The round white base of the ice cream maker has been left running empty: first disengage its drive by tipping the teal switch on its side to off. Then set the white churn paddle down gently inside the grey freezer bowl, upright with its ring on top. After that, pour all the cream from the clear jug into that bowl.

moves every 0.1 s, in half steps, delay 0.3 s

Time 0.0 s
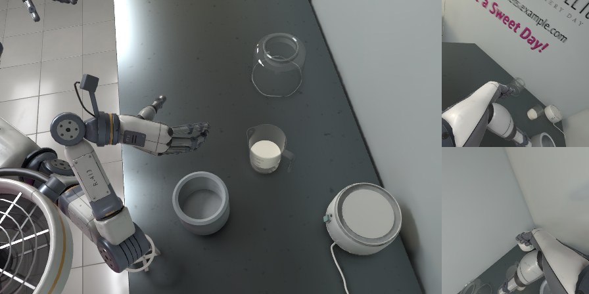C563 R476664349554547569579501438096t515488623i521606624m504606625r487607622l472604602e447690287 L388670436571538441441486421096t515512623i521394624m504394625r487393622l472396602e307710448

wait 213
Rt505503501i500503499
Rt534524502i501513494m500508499r500503499
Rt557554489i503522488m500522494r499512496l498504497
Rt551579468i505531477m500535486r497524488l494507495
Rt513586454i504523481m500534481r496527484l491513489
Rt484563463m501519487l491515486
Rt477533481i501506493m501509492r498510492l494511489
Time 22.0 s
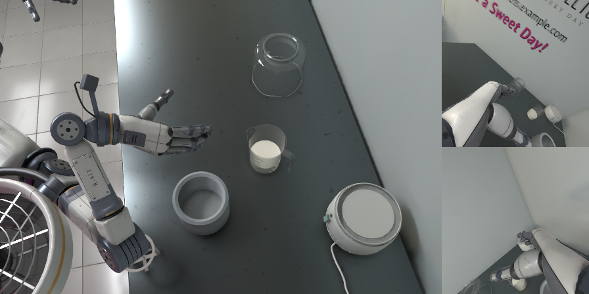C563 R476664349554547569579501438091t552512624i522618619m504617624r487612620l471605602e447690287 L388670436571538441441486421096t515512623i521394624m504394625r487393622l472396602e307710448

Rt488509497i501501499m500502498r499504496l497505494
Rt495498505i502498502m500481512r500492506l499502498
Rt493489513i503488510m500424518r503446519l502479512
Rt485483515i503482513m501396480r506405493l510437507
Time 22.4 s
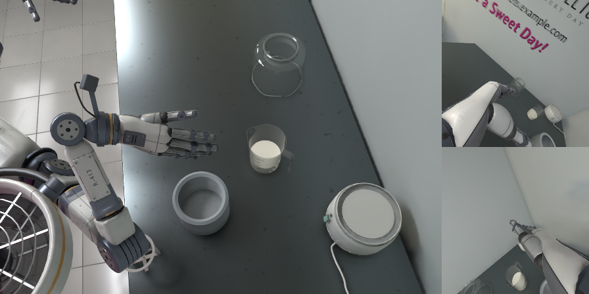C563 R476664349554547569579501438029t562600576i526638603m505650606r483639604l462617592e447690287 L388670436571538441441486421096t515512623i521394624m504394625r487393622l472396602e307710448

Rt476482512i502483511m501421444r506415451l516422474
Rt483489505i501489506m501468449r502458439l511449453
Rt491494502l507486460
Rt498498500i500499500m500500493r501501489l502500483
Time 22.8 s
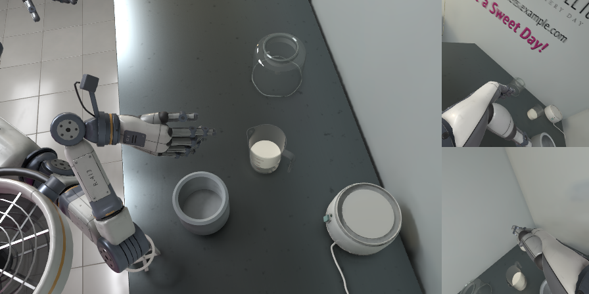C563 R476664349554547569579501438000t550591589i529624615m505571619r488579620l466588605e447690287 L388670436571538441441486421096t515512623i521394624m504394625r487393622l472396602e307710448

Rt500498500m500501495r500500497l501501494
Rt500498500r500500499l501500498
Ri500503498
Ri500503498
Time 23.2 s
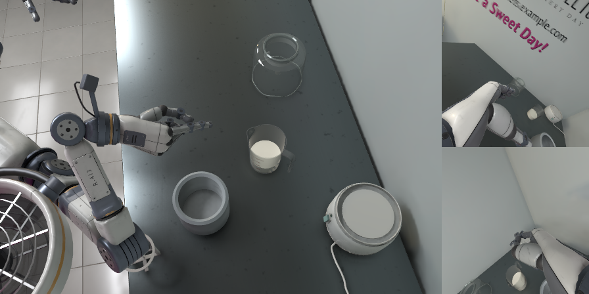C563 R476664349554547569578501438000t533580594i529609623m506539568r490537560l477537557e447690287 L388670436571538441441486421096t515512623i521394624m504394625r487393622l472396602e307710448

R507502505502500502500
R524508515505498505500
R547516528509498512500
R573528541514500517500
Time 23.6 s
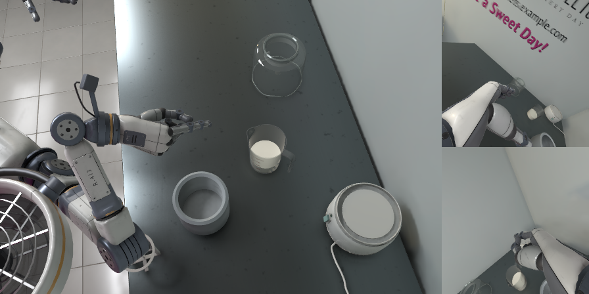C563 R476664349554547569579501438000t533578594i528607624m506540564r490537559l478537555e447690287 L388670436571538441441486421096t515512623i521394624m504394625r487393622l472396602e307710448

R597548550517502521500
R618572551519504522500
R637600545520510524500
R647630532517516523500
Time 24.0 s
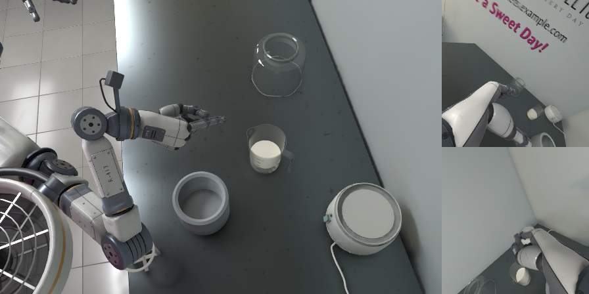C563 R486667355550547573579512439000t533578594i528607624m506540564r490537559l478537555e449692289 L388670436571538441441486421096t515512623i521394624m504394625r487393622l472396602e307710448

R647660514513520520500
R637686489508524517500
R619700465501524512500e508544508
R594700444495520507500e502546508
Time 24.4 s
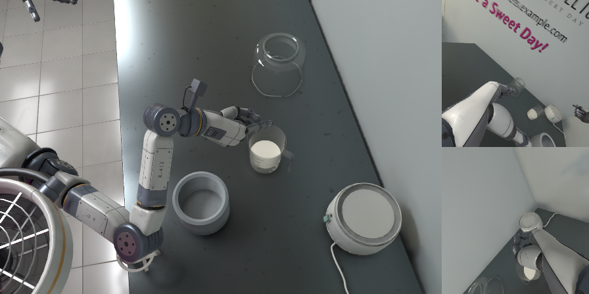C563 R514687364546545576571534438000t533578594i528607624m506540564r490537559l478537555e453698293 L388670436571538441441486421096t515512623i521394624m504394625r487393622l472396602e307710448

R570692431491518506500e498540502
R546670424487514505500
R528640426486510501500
R512612434488506501500
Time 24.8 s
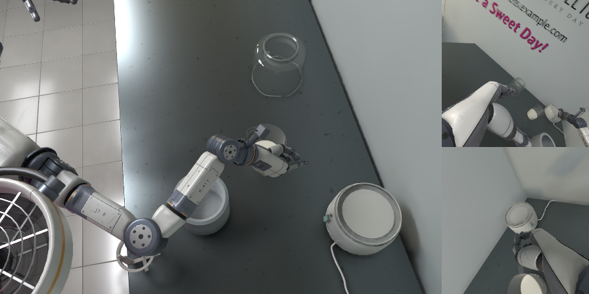C563 R541728358553548570556541428000t533578594i528607624m506540564r490537559l478537555e454708295 L388670436571538441441486420096t515512623i521394624m504394625r487393622l472396602e307710448

R503574452492504502500e498510498
R500538473496502501500
hold
R500502498498500500500
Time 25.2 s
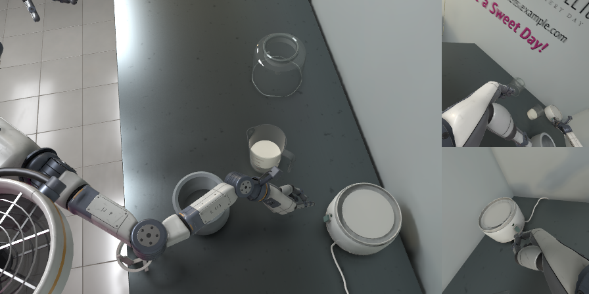C563 R549760342557555561550536421000t533578594i528607624m506540564r490537559l478537555e454715296 L388670436571538441441486421096t515512623i521394624m504394625r487393622l472396602e307710448

hold
hold
hold
R500500500
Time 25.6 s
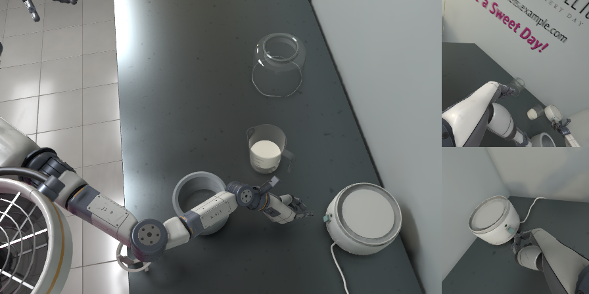C563 R549765338557556560549534420000t533578594i528607624m506540564r490537559l478537555e453715295 L388670436571538441441486421096t515512623i521394624m504394625r487393622l472396602e307710448

hold
hold
hold
hold
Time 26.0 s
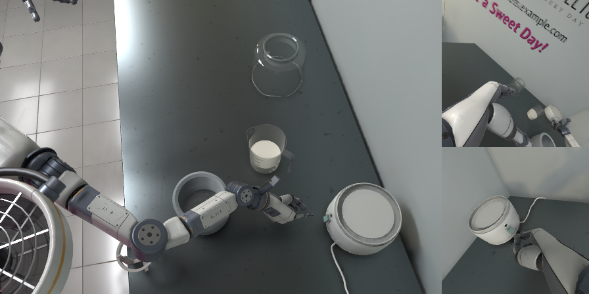C563 R549765338557557559549534420000t533578594i528607624m506540564r490537559l478537555e453715295 L388670436571538441441486421096t515512623i521394624m504394625r487393622l472396602e307710448

hold
hold
hold
hold
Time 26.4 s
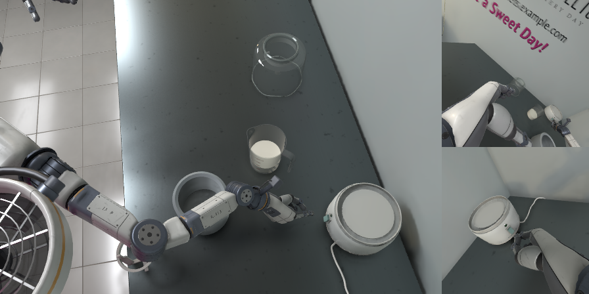C563 R549765338557557559549534420000t533578594i528607624m506540564r490537559l478537555e453715295 L388670436571538441441486421096t515512623i521394624m504394625r487393622l472396602e307710448

hold
hold
hold
hold
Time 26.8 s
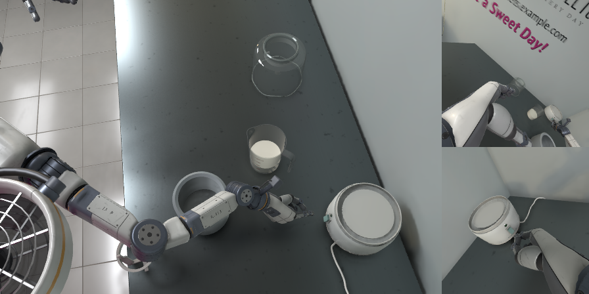C563 R549765338557557559549534420000t533578594i528607624m506540564r490537559l478537555e453715295 L388670436571538441441486421096t515512623i521394624m504394625r487393622l472396602e307710448

hold
hold
hold
hold
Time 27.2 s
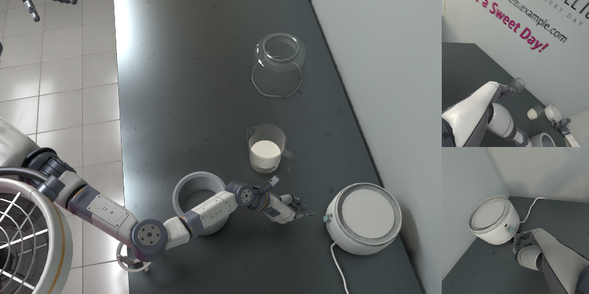C563 R549765338557557559549534420000t533578594i528607624m506540564r490537559l478537555e453715295 L388670436571538441441486421096t515512623i521394624m504394625r487393622l472396602e307710448

hold
hold
hold
hold
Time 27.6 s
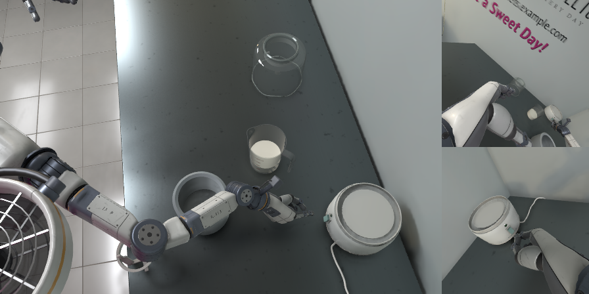C563 R549765338557557559549534420000t533578594i528607624m506540564r490537559l478537555e453715295 L388670436571538441441486421096t515512623i521394624m504394625r487393622l472396602e307710448

hold
hold
hold
hold
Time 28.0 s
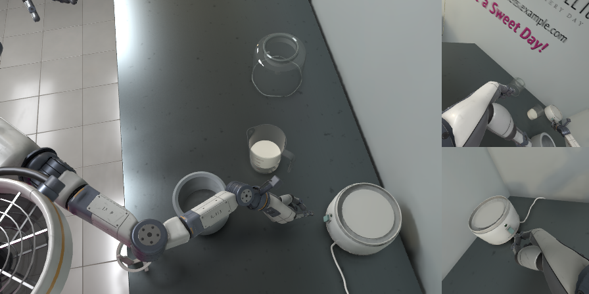C563 R549765338557557559549534420000t533578594i528607624m506540564r490537559l478537555e453715295 L388670436571538441441486421096t515512623i521394624m504394625r487393622l472396602e307710448

hold
hold
hold
hold
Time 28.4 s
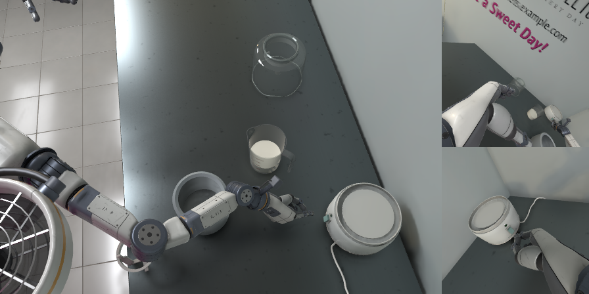C563 R549765338557557559549534420000t533578594i528607624m506540564r490537559l478537555e453715295 L388670436571538441441486421096t515512623i521394624m504394625r487393622l472396602e307710448

hold
hold
hold
hold
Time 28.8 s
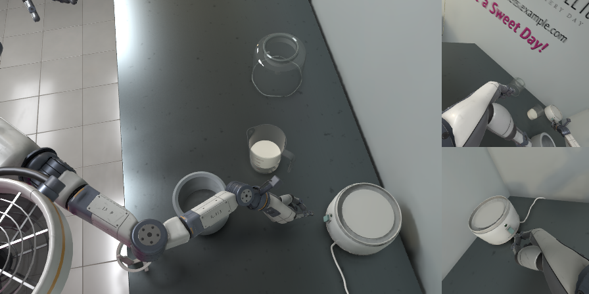C563 R549765338557557559549534420000t533578594i528607624m506540564r490537559l478537555e453715295 L388670436571538441441486421096t515512623i521394624m504394625r487393622l472396602e307710448

hold
hold
hold
hold
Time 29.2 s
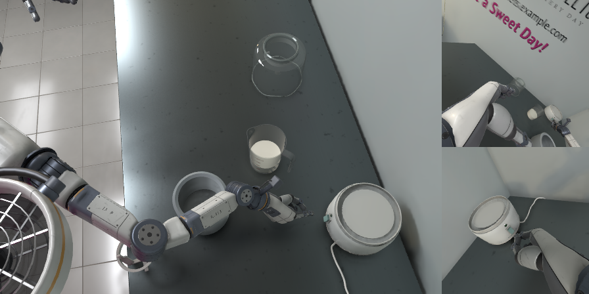C563 R549765338557557559549534420000t533578594i528607624m506540564r490537559l478537555e453715295 L388670436571538441441486421096t515512623i521394624m504394625r487393622l472396602e307710448

hold
hold
hold
hold
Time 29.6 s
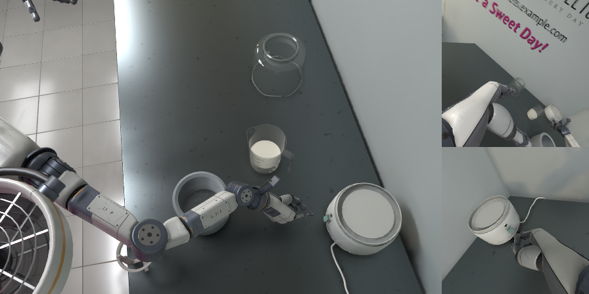C563 R549765338557557559549534420000t533578594i528607624m506540564r490537559l478537555e453715295 L388670436571538441441486421096t515512623i521394624m504394625r487393622l472396602e307710448

hold
hold
hold
hold
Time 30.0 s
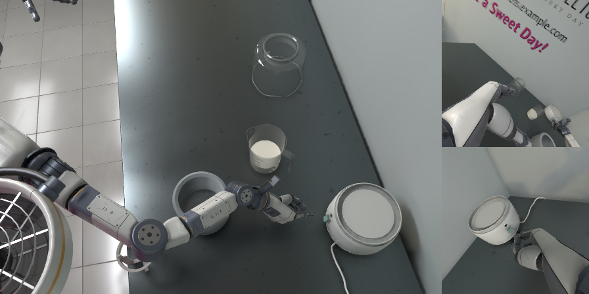C563 R549765338557557559549534420000t533578594i528607624m506540564r490537559l478537555e453715295 L388670436571538441441486421096t515512623i521394624m504394625r487393622l472396602e307710448

hold
hold
hold
hold
